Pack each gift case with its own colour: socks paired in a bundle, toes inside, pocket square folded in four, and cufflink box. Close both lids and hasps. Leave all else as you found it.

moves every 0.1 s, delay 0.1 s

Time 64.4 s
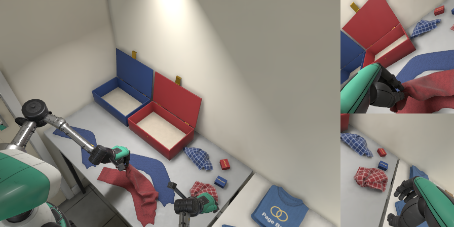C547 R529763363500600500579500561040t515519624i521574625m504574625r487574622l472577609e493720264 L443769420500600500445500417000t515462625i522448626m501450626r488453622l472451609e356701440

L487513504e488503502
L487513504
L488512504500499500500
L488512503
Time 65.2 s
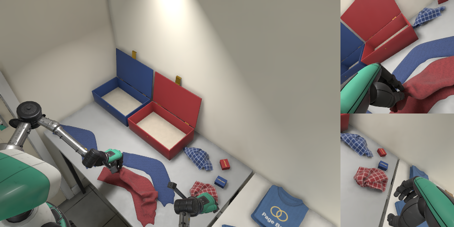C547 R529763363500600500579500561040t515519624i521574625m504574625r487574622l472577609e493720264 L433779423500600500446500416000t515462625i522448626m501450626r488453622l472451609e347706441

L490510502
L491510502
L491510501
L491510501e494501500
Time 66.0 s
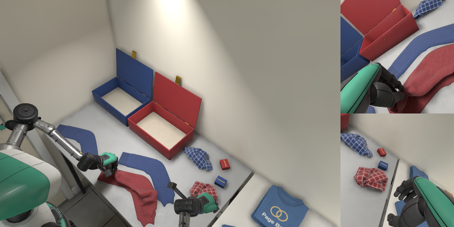C547 R529763363500600500579500561040t515519624i521574625m504574625r487574622l472577609e493720264 L425788424500600500446500416000t515462625i522448626m501450626r488453622l472451609e341709442

L493508499
L493507499
L493506499
L494506500
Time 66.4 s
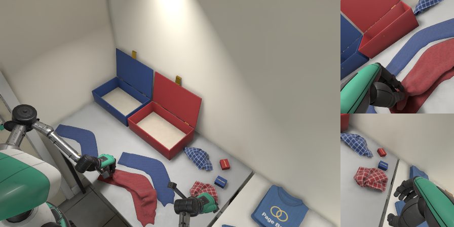C547 R529763363500600500579500561040t515519624i521574625m504574625r487574622l472577609e493720264 L422791424500600500445500416000t515462625i522448626m501450626r488453622l472451609e339711441

L494506500
L495505500
L496504499
L497503499
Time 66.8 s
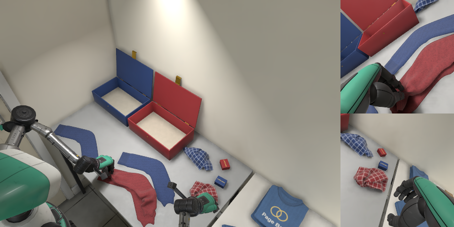C547 R529763363500600500579500561040t515519624i521574625m504574625r487574622l472577609e493720264 L420793424500600500445500416000t515462625i522448626m501450626r488453622l472451609e337712441

hold
hold
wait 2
R496500499500498500500
R491500498500496500500
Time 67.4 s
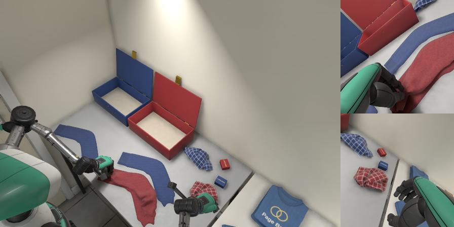C547 R529763363500600500579500561040t515519624i521574625m504574625r487574622l472577609e493720264 L419794423500600500446500416000t515462625i522448626m501450626r488453622l472451609e336712441

R487501498500494500500 L500499500
R485501498500493500500
R484502498500492500500
R482502497500491500500
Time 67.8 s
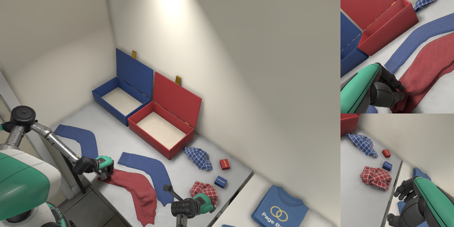C547 R525763363500600500574500567040t515519624i521574625m504574625r487574622l472577609e492719262 L420793423500600500445500416000t515462625i522448626m501450626r488453622l472451609e336712441

R480503497500490501500
R478503497500489501500
R477504497500488500500
R477504497500488500500
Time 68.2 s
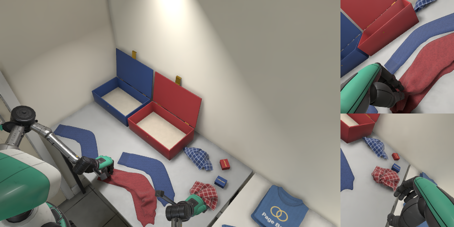C547 R517764362500600500564500577040t515519624i521574625m504574625r487574622l472577609e490717258 L420793423500600500446500416000t515462625i522448626m501450626r488453622l472451609e336712441

R476505497500487500500
R475505498500487501500
R475505498500486501500
R475505499500486501500
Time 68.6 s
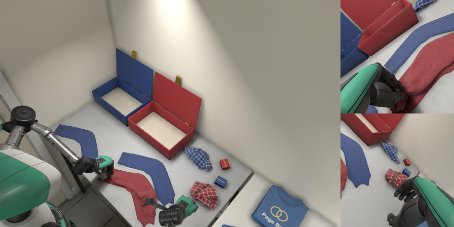C547 R507766361500600500550500587040t515519624i521574625m504574625r487574622l472577609e488715255 L420793423500600500446500416000t515462625i522448626m501450626r488453622l472451609e336712441

R475506499500486500500
R476506500500486500500
R476506500500486500500
R477507500500486500500
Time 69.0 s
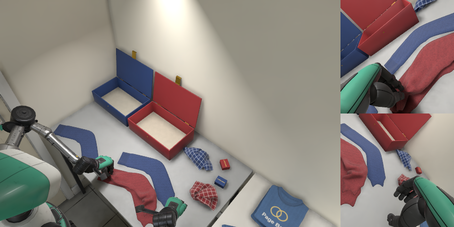C547 R497769360500600500532500595040t515519624i521574625m504574625r488574622l472577609e487714253 L420793423500600500446500416000t515462625i522448626m501450626r488453622l472451609e336712441

R477508500500486501500
R478508500500487501500
R478507501500487501500
R480507501501488500500
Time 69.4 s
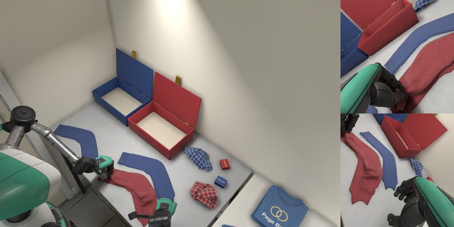C547 R488772361500600500513500599040t515519624i521574625m504574625r488574622l472577609e487714253 L420793423500600500446500416000t515462625i522448626m501450626r488453622l472451609e336712441

R482508501500488500500
R483508501500489500500
R483507502500489500500
R485507502500490500500
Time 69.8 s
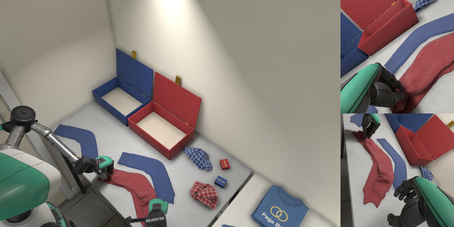C547 R481775361500600500496500600040t515519624i521574625m504574625r488574622l472577609e487716254 L419793423500600500446500416000t515462625i522448626m501450626r488453622l472451609e336712441

R487506502500491500500
R488506502500492501500
R490505502500494501500
R492504501500495500500
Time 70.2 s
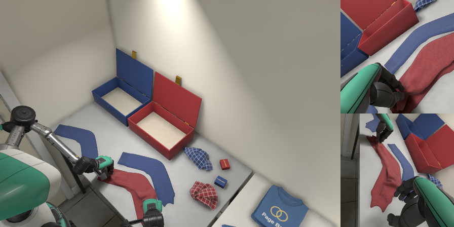C547 R475778362500600500483500599040t515519624i521574625m504574625r487574622l472577609e488718256 L420793423500600500446500416000t515462625i522448626m501450626r488453622l472451609e336712441

hold
R498501500
hold
hold
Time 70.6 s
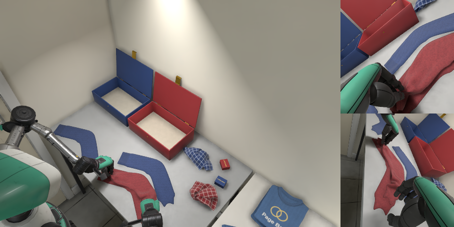C547 R473779362500600500479500598040t515519624i521574625m504574625r487574622l472577609e489719257 L420793423500600500446500416000t515462625i522448626m501450626r488453622l472451609e336712441

R500499500
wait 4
R500502502500499500500i500501500r500497500l500497500 L500501500
R500505505500498500500t500507499i499497500m500498499 L499501500
R499509508500497500500t500502500i500499500m500498500 L499502500
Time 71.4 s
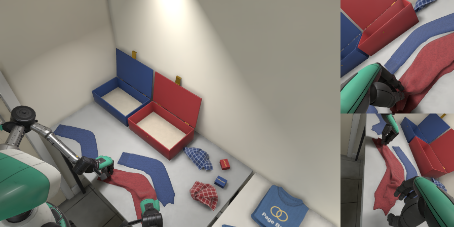C547 R473779363500600500478500598040t515519624i521574625m504574625r488573622l472575609e489719257 L419794423500600500446500416000t515462625i522448626m501450626r488453622l472451609e336712441

R499511509500496500500t500504500i500499500 L498502500
R498512510500496500500t501512498i500494499m500496499 L498503500
R498513510500497500500t500501500i500500501m500499500 L498502500
R498513509500497500500t500507499i500496500m500497500 L499502500
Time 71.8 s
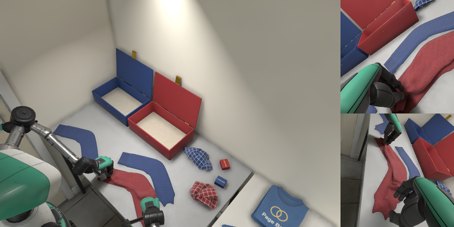C547 R473784367500600500473500596026t516529623i521570625m504570625r488572622l472574609e491723261 L419795423500600500446500416000t515462625i522448626m501450626r488453622l472451609e336713441

R499514509500497500500t499493502i500502501m500501501 L499502500
R499514508i500501500 L499502500
R498514506e502505508 L499502501
R498513505501500500500
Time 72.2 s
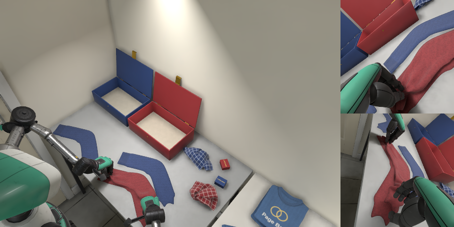C547 R472790370500600499470501595032t515524625i521571625m504571625r488572622l472574609e492728265 L419796424500600500446500416000t515462625i522448626m501450626r488453622l472451609e336713441

R499511504 L499501500
R499510503
R500509502
R499508501 L500500500
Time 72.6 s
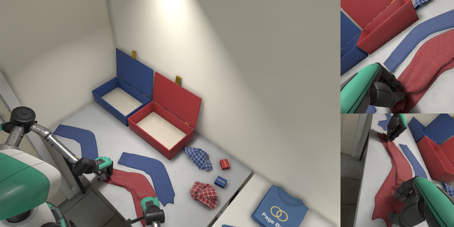C547 R472794372500600500470500595033t515523625i521571625m504571625r488572622l472574609e492730267 L418796424500600500446500416000t515462625i522448626m501450626r488453622l472451609e336713441

R499506501
hold
hold
hold
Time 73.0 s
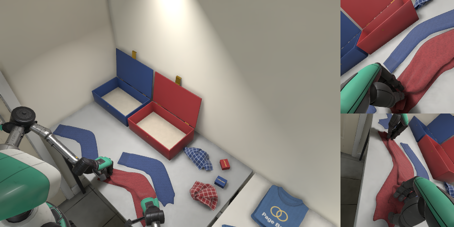C547 R471797372500600500470500595033t515523625i521571625m504571625r488572622l472574609e492731268 L418796424500600500446500416000t515462625i522448626m501450626r488453622l472451609e336713441

Lt503467485i497518492m503507496r500497500l500498500
Lt501487494i499500499m502496498r499489501l498492501
Lt499511499i499483501m500480501r499480501l499481501
Lt499519499i499480499m501479499r500479500l500480500
Lt499523500i499481498m501483499r501487499
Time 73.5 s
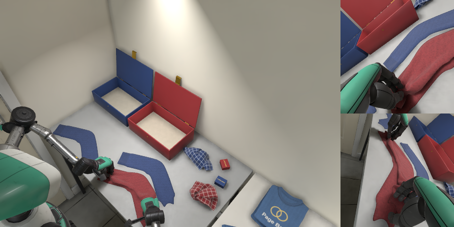C547 R472796372500600500470500595033t515523625i521571625m504571625r488572622l472574609e492731268 L418796424500600500446500416011t515464624i522439627m503437626r487438623l471437610e336713441

Lt500512500i499491499m501492499r501491499l501492499
Ll501494499
Lr500496500
R500500500 Lt500499500
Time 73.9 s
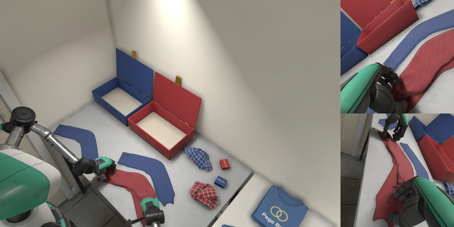C547 R472796372500600500470500595033t515523625i521571625m504571625r488572622l472574609e492731268 L418796424500600500445500416041t515481624i521425626m504425625r488426622l472425609e336713441

Ll500499500
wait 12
L499495500
L498489501500501500500
L497483501500502500500
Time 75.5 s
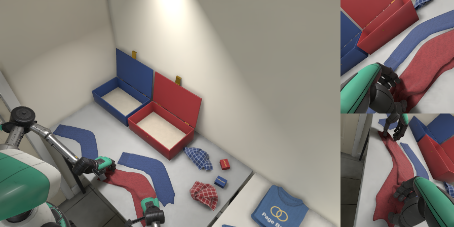C547 R472797372500600500470500595033t515523625i521571625m504571625r488572622l472574609e492731268 L418795424500600500445500416040t515480624i521425626m504425625r488425622l472423609e335713441

L496481501500503500500e488489498
L495479502500504500500e485488497
L494479503500505500500e481490496
L492482504500506500500e479493494
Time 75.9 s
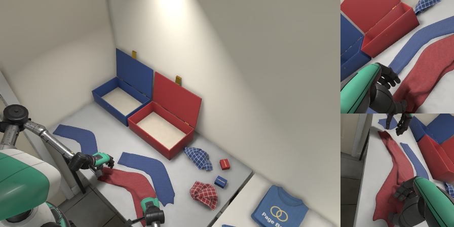C547 R472797372500600500470500595033t515523625i521571625m504571625r488572622l472574609e492731268 L417787425500600500442500419040t515480624i521425626m504425625r488425622l472423609e330709440

L491484504500507500500
L490485505500508500500
L489485505500509500500
L487485507501510500500
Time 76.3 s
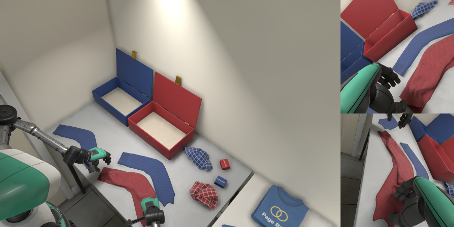C547 R472797372500600500470500595033t515523625i521571625m504571625r488572622l472574609e492731268 L413781426500600500434500425040t515480624i521425626m504425625r488425622l472423609e321707438

L485487507500511500500
L484489508500512501500
L483489509500513501500
L483490509500514500500
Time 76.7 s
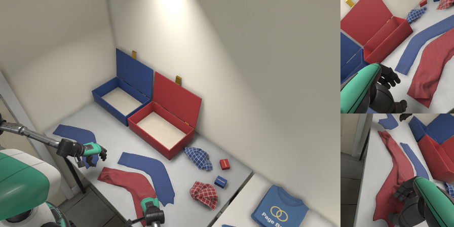C547 R472797372500600500470500595033t515523625i521571625m504571625r488572622l472574609e492731268 L407776429500600500423500437040t515480624i521425626m504425625r488425622l472423609e307708432

L482492509500514500500
L482494509500514500500
L483495509500514500500
L485496509500513500500
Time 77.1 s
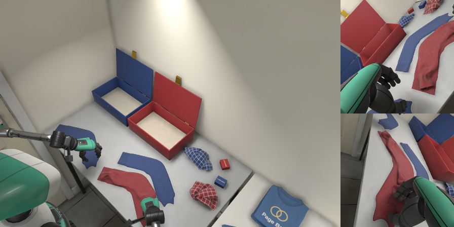C547 R472797372500600500470500595033t515523625i521571625m504571625r488572622l472574609e492731268 L400772433500600500412500453040t515480624i521425626m504425625r488425622l472423609e295712422

L486498508500512500500
L487499507500510501500
L490499505500508500500
L494499503500505500500
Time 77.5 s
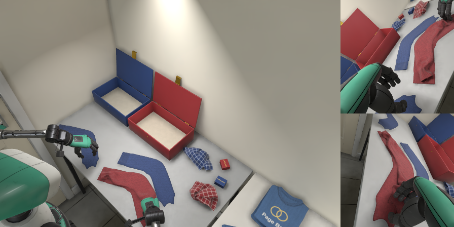C547 R472797372500600500470500595033t515523625i521571625m504571625r488572622l472574609e492731268 L395771436500600500406500467040t515480624i521425626m504425625r488425622l472423609e288715416

hold
hold
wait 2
R500501500
R500502500
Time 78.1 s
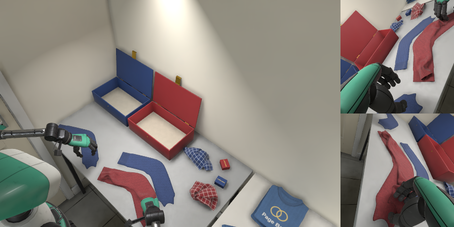C547 R472797372500600500470500595033t515523625i521571625m504571625r488572622l472574609e492731268 L394771437500600500405501470040t515480624i521425626m504425625r488425622l472423609e287715414

hold
R500502500
R500502500
R500502499
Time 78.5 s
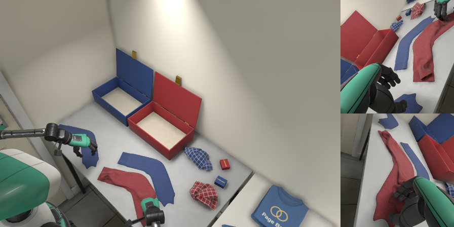C547 R472797372500600500470500595033t515523625i521571625m504571625r488572622l472574609e492731268 L394771437500600500405500470040t515480624i521425626m504425625r488425622l472423609e287715414

R500502499
L500500500
Rm500501500
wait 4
R500502500
hold
hold
L500500500
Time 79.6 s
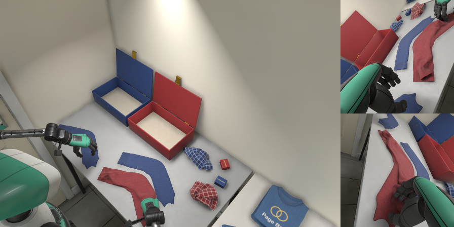C547 R472798372500600501470499595033t515522625i521571625m504571625r488572622l472574609e492732268 L393771437500600500405501470040t515480624i521425626m504425625r488425622l472423609e287715414

hold
Rm500502501
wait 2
Rt500507499i500496500m500496500r500494500l500494500
R500501499
Ri500496500m500495500r500494500l501494500
Rt500504500i500495500m500496500r500494500l501495500
Rm500496500r500494500l500495500
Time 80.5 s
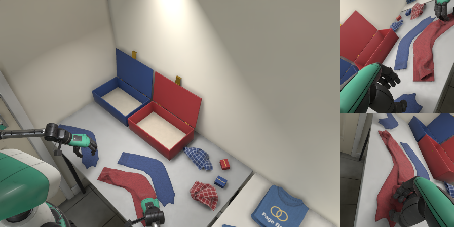C547 R471798372500600501470499595024t515529624i521568625m504567625r488566622l472568609e492731268 L393772437500600500405500470040t515480624i521425626m504425625r488425622l472423609e287715414

Rt500503500i500495500m500496500r500494500l500496500
Rt500503500i500495500m500496500r500494499l500496500
Rt500504500i500495500m500496500r500494499l500496500
Rt500504500i500495500m500496500r500494500l500496500
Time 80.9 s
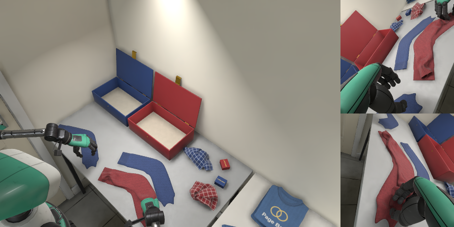C547 R471798372500600501470499595015t515532624i521563625m504562625r487558622l472562609e492731268 L393772437500600500405501470040t515480624i521425626m504425625r488425622l472423609e287715414

Rt500504500i500494500m500496500l500496500
Rt500504500i500494500m500496500r500495500l500496500
Rt500504500i500494499m500496500r500494500l500496500
Rt500505500i500493499m500496500l500496500
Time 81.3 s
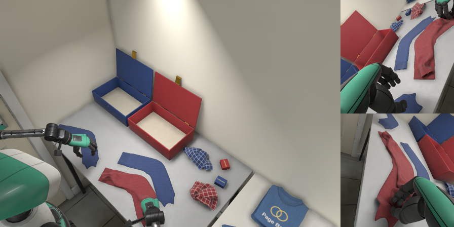C547 R471798372500600501470499595005t515536624i521557626m504557625r487552622l472557609e492731268 L393772437500600500405501470040t515480624i521425626m504425625r488425622l472423609e287715414

Rt500505500i500494499m500496500l500495500
Rt500506500i500495499m500496500l500495500
Rt500507500i500494499m500495500
Rt500508499m500495500l501498500
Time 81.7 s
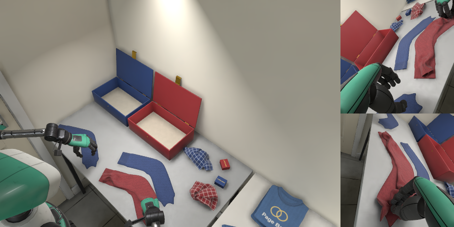C547 R471798372500600501470499595000t515539625i521552626m504553625r487547622l472551609e492731268 L393772437500600500405501470040t515480624i521425626m504425625r488425622l472423609e287715414

Rt500503499m500494500
Rt501513496i499494498m500495498
Rt502526490i498489495m501492496
Rt504537483i497484492m501490494
